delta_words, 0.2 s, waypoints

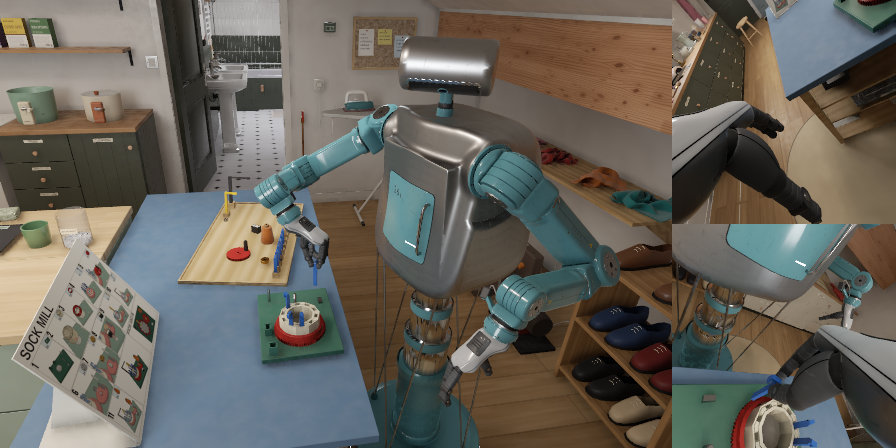R -45 616 980, 3 100 2, 90 -2 -43, 0, tips 15 36 124, 16 56 125, 7 45 63. L 281 704 661, 12 99 9, 88 -14 46, 96, tips 15 12 123, 21 -106 124, 4 -106 125. Base. Camera 794, 1 45 89, 100 -1 0

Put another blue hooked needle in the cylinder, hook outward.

R left 22 down 31 near 35 cw 2t501512496i502488495m500500500 L right 0 cw 1 B500501500
